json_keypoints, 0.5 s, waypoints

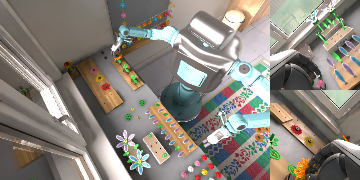R 269 -602 138, 0 0 -100, 96 -29 0, 16, tips 15 31 124, 24 62 125, 7 61 125. L 471 312 202, 0 0 -100, -97 25 0, 28, tips 15 -25 124, 24 -68 126, 6 -68 125. Base. Camera 880 120 1248, -35 -31 -88, -62 78 -3
{"right": {"points": [269.3, -602.0, 258.4, 252.5, -596.4, 138.4, 286.4, -606.9, 138.4], "thumb": [15.5, 31.3, 124.2], "index": [23.8, 62.4, 125.4], "middle": [6.5, 61.3, 125.0]}, "left": {"points": [470.6, 311.8, 322.4, 447.4, 317.5, 202.4, 493.7, 305.7, 202.4], "thumb": [15.1, -25.4, 124.5], "index": [23.8, -68.0, 125.6], "middle": [6.3, -68.5, 125.3]}, "base": [0.0, 0.0, 0.000]}

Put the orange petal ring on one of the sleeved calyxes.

{"right": {"points": [269.6, -601.6, 268.4, 244.8, -593.8, 148.4, 294.2, -609.5, 148.3], "thumb": [15.3, 22.0, 124.3], "index": [23.8, 72.4, 125.5], "middle": [6.6, 72.3, 125.1]}, "left": {"points": [470.5, 310.9, 322.9, 447.3, 316.9, 203.0, 493.4, 304.9, 202.9], "thumb": [15.1, -24.9, 124.6], "index": [23.7, -68.1, 125.5], "middle": [6.3, -68.3, 125.2]}, "base": [0.1, -0.1, 0.000]}
